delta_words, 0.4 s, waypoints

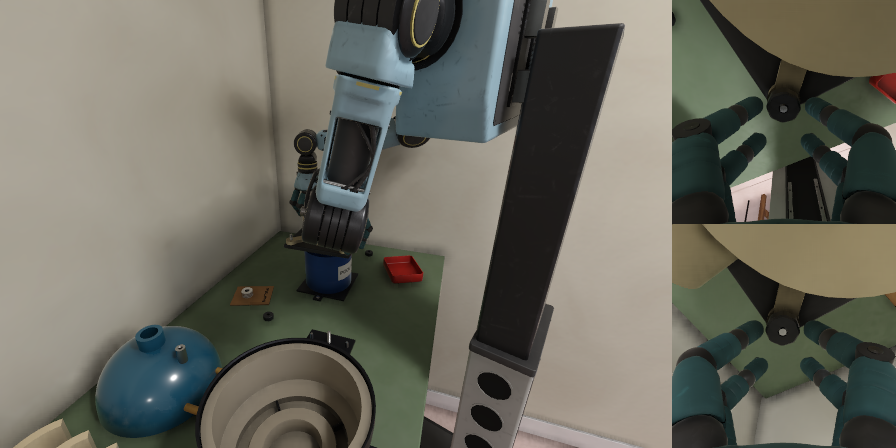R -87 402 1006, 0 100 1, -77 1 -64, 32, tips 19 -24 131, 19 24 131, -19 23 130, -19 -23 131. L 32 402 780, 0 100 0, 76 0 65, 34, tips 18 25 131, 19 -25 131, -19 -24 131, -19 24 131. Base. Camera 594, 0 40 91, 100 1 0

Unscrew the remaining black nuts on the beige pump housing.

R left 8 away 14 cw 4 close 10t500503500i500497501m500499501r500502501 L right 8 near 14 cw 4 close 12t500496500i500503500m500503500r500498500 B500500500
